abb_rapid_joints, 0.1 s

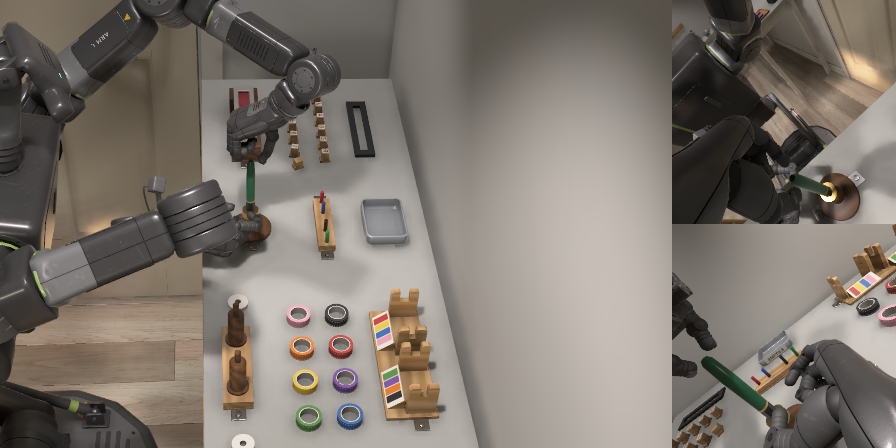R joints 122 -6 -126 128 -163 94 38, 430 120 77, 50 82 -26, 85 -52 0, 15, tips 17 26 106, 18 68 108, 6 44 74, -10 40 66, -21 39 60. L joints 141 16 -132 75 156 -112 -148, 443 150 179, -1 0 -100, 99 -16 -1, 14, tips 15 -26 124, 15 -67 125, 6 -44 74, -10 -40 66, -21 -39 60. Torso joints 187. Base. Camera 407 -1275 1343, 10 73 -68, 99 -8 6
T_ROB_R: MoveAbsJ [122.2,-6.1,-126.2,128.2,-163.1,93.8,37.6], vmax, fine, tool0;
T_ROB_R: g_MoveTo 14.6;
T_ROB_R: Set_thumb [17.2,26.3,106.5];
T_ROB_R: Set_index [17.6,68.1,107.5];
T_ROB_R: Set_middle [6.2,43.6,74.3];
T_ROB_R: Set_ring [-9.6,39.7,66.0];
T_ROB_R: Set_little [-21.3,38.6,59.6];
T_ROB_L: MoveAbsJ [140.9,15.6,-131.5,74.6,155.6,-112.3,-148.0], vmax, fine, tool0;
T_ROB_L: g_MoveTo 14.2;
T_ROB_L: Set_thumb [15.0,-26.2,123.9];
T_ROB_L: Set_index [15.5,-66.9,125.1];
T_ROB_L: Set_middle [6.1,-43.8,74.2];
T_ROB_L: Set_ring [-9.6,-40.4,66.4];
T_ROB_L: Set_little [-21.2,-39.3,59.9];
Set_torso [187.3];
Set_base [0.0,0.0,0.0];

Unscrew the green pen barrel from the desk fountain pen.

T_ROB_R: MoveAbsJ [122.2,-6.2,-126.3,128.2,-163.1,93.8,37.6], vmax, fine, tool0;
T_ROB_R: g_MoveTo 14.1;
T_ROB_R: Set_thumb [17.2,26.2,106.5];
T_ROB_R: Set_index [16.9,68.0,107.6];
T_ROB_R: Set_middle [6.2,44.0,74.6];
T_ROB_R: Set_ring [-9.7,39.7,66.1];
T_ROB_R: Set_little [-20.8,39.1,59.3];
T_ROB_L: MoveAbsJ [137.3,17.7,-128.3,77.0,152.1,-110.0,-145.4], vmax, fine, tool0;
T_ROB_L: g_MoveTo 14.4;
T_ROB_L: Set_thumb [15.2,-26.0,123.9];
T_ROB_L: Set_index [15.4,-67.1,125.0];
T_ROB_L: Set_middle [6.0,-43.8,73.6];
T_ROB_L: Set_little [-20.9,-39.6,59.2];
Set_base [0.0,0.1,0.0];
